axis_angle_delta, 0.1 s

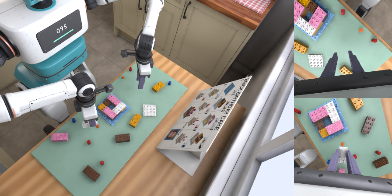R 400 -145 87, 0 0 -100, 80 -60 0, 24. L 434 157 71, 0 -1 -100, -70 71 0, 40. Base. Camera 723 -365 866, -22 50 -84, 82 56 12

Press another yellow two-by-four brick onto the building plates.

right position: -0.9 3.3 0.0; rotation: -0.01 0.03 1.00 8.1; gripper: 0.0
left position: 1.3 2.5 -0.1; rotation: 0.06 -0.01 1.00 9.0; gripper: 4.0
base: 0.0 0.0 0.0
